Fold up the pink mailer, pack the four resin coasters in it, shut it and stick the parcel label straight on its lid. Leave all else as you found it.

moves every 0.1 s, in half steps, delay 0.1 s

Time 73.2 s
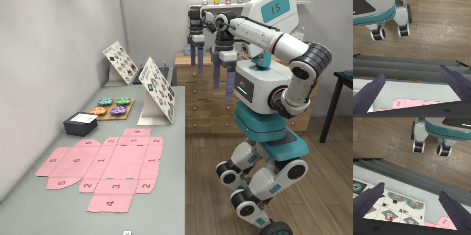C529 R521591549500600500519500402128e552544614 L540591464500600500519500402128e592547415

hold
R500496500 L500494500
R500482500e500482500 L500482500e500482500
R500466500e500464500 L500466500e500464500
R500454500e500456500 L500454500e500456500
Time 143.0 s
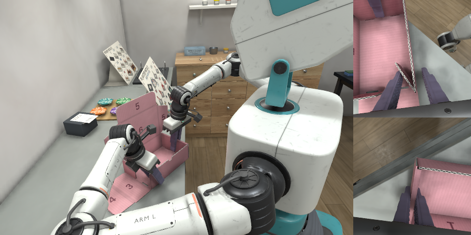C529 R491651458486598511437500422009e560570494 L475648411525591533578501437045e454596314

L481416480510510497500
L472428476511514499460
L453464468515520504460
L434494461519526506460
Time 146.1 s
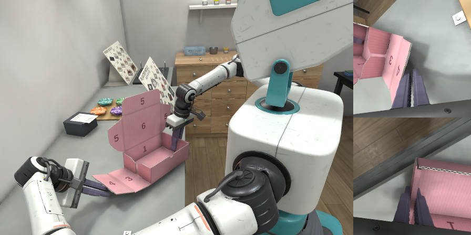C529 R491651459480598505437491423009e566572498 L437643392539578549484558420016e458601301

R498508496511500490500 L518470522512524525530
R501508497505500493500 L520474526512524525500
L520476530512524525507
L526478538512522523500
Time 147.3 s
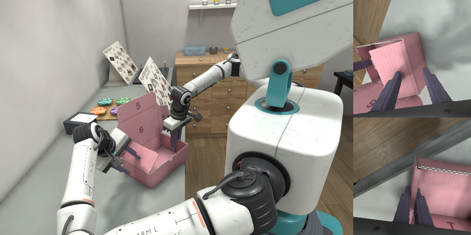C529 R491651459486598511437500422009e560570495 L455635416523582552440554441051e455600310

L511526513476494519500
L504528504471494523500
R500506500 L502530499470492524497
L499532498470492524500
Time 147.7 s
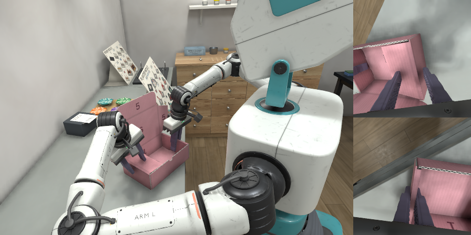C529 R491651459486598511437500422009e560570495 L458640419508593537436533431051e453596320

L498536496470494521500
L497542495470494521500
L495544494472494521495
L494528492482496513500
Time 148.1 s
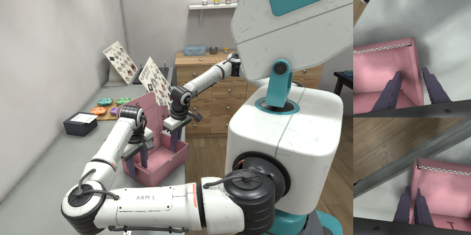C529 R491651459486598511437500422009e560570495 L458648418491598516436507423043e453593333

L491506491494498505489
L490492489
L490484489500500500467
L494486492
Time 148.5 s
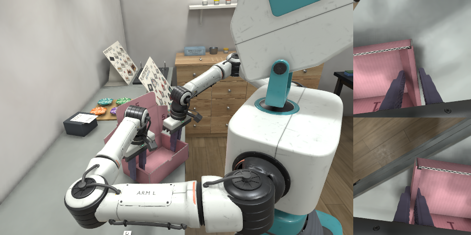C529 R490651458485598511437499422009e560571495 L457649417487599511437501422025e453593336

L495494494
hold
L500492504
L502492504
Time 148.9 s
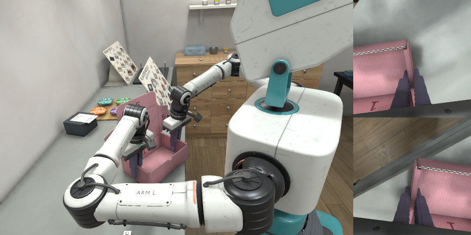C529 R490651458485598511437499422009e560571495 L456648416486599510437499422008e453592336

L501492502
hold
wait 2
L502500504505500497507
L502506504
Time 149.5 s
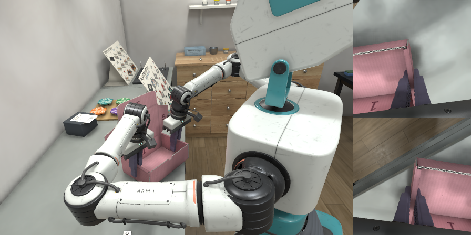C529 R490651458485598510437498422009e560571495 L456647416486599509437498422008e453591336

L501510502
L500512500
L501514502
L501516502
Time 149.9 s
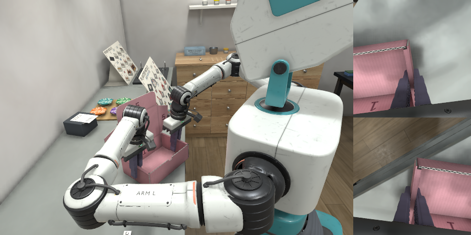C529 R491651459486598511437500422009e560570495 L456649416487599511437500422009e453592335

L503520501500500500507
L502526499
L502532499500500500507
L502534499
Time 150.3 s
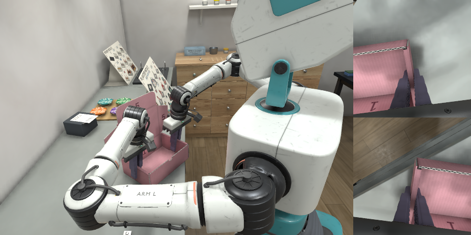C529 R491651459486598511437500422009e560571495 L456649416486598511437500422009e453593335

L502532499498500496507
hold
hold
hold
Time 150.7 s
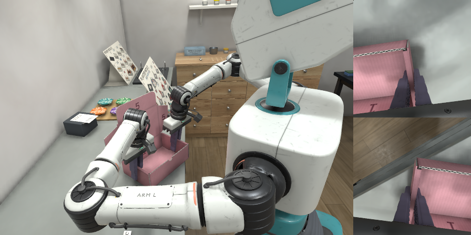C529 R491651459486598511437500422009e560571495 L456651416486598512437501422009e453594335

L498502501500500500500
hold
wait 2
L500502500500500500516
hold
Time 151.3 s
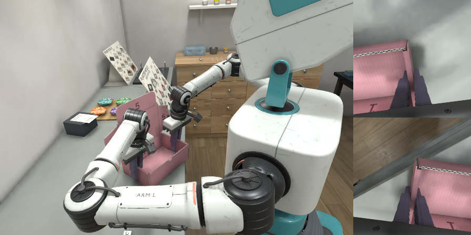C529 R491651459486598511437500423009e560571495 L456651416486598512437500422009e453593335

hold
hold
L498498501
L500472500503494492500
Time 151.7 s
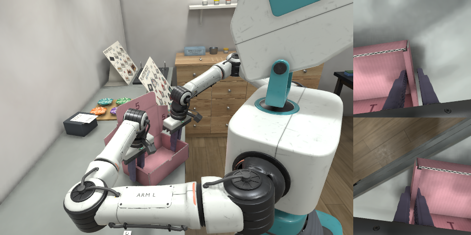C529 R491651459486598511437500423009e560570495 L456651416486598512437500422025e453594335

L501436502506486481513
L498416501509480478500
L496412497508478476500
L493432495507476474500
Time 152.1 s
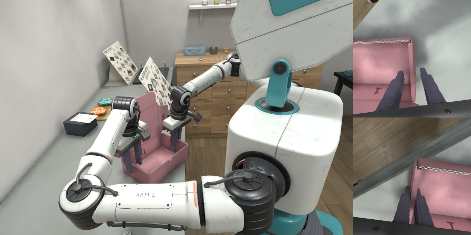C529 R491651459486598511437500423009e560570495 L455637416497599516447512416038e452590333

L486460489507474474500
L481480485505474475500
L483490484505474473500
L483492484505472473500
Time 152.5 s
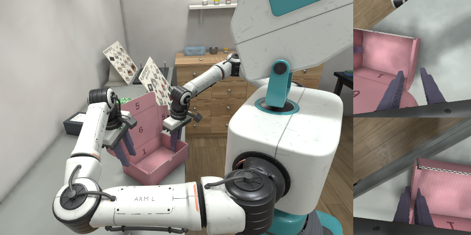C529 R491651459486598511437500423009e560570495 L453628414513597522467525409038e452588329

L483492484505472473500
L483492484505474473500
L481490485505474475500
L480492483505472475500
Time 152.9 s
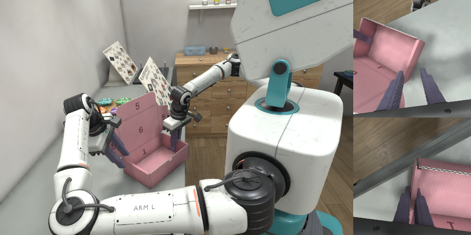C529 R491651459486598511437500423009e560570495 L449626410527592530493533406038e452590324

L483492484505472473500
L483490484505472473500
L483492484505474473500
L481492485505474475500
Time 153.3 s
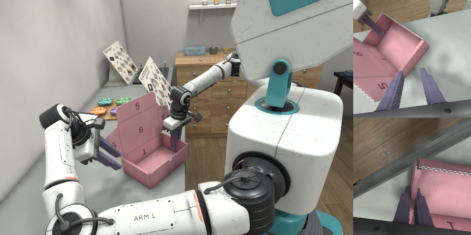C529 R491651459486598511437500422009e560570495 L445624406537584540520535408038e453592318

L481492485505474473500
L479492488505474473500
L475494495505474473500
L470496506504476471500
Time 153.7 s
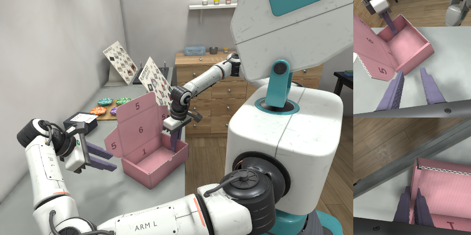C529 R491651459486598511437500422009e560570495 L440623403544574551544532416038e454595312

L461500520501478470500
L456506533500480469500
L451506540499480467500
L448508544500478469500
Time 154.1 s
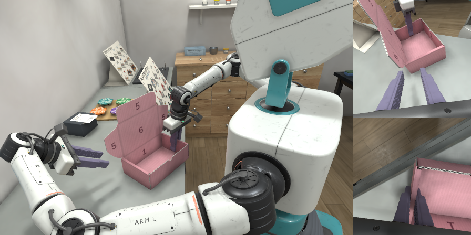C529 R491651458486598511437500422009e560570495 L432623408552562560563520425038e453596318

L448508544502476472500
L464510549502476477500
L486512561502478481513
L512514556500488487500
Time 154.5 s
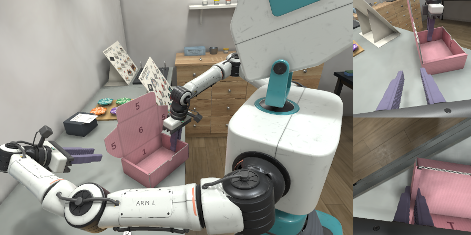C529 R491651458486598511437500422009e560570495 L423624419553550569577506437038e453596334

L537516542498502492521
L549508518500506496500
L552498492499504498495
L550484484
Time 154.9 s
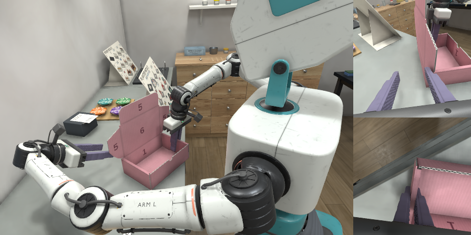C529 R491651459486598511438500422009e560570495 L431627426555547569578501437059e454600336

L547470496
L544458512
L538452522501502497487
L534452528
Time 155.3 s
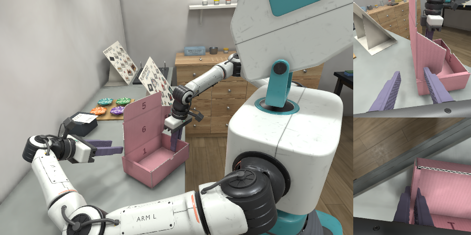C529 R491651458483598508438496421009e562571496 L441620425555548568578501437043e454602325

L533456535502502499487
L530472543
L526492552502500499500
L516504541
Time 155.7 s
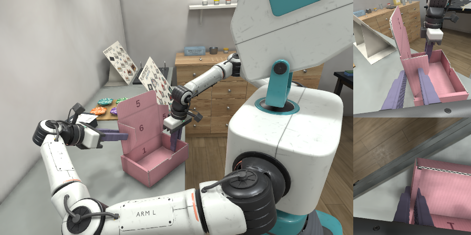C529 R491651459485598510436498423009e561571495 L447613432556548568577501436028e453600328

L506502521
hold
L499500503500500500472
hold
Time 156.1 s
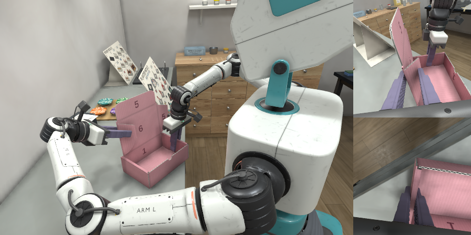C529 R491651459486598511436499423009e560571495 L448614436556547568577500436028e454600331

hold
hold
hold
hold
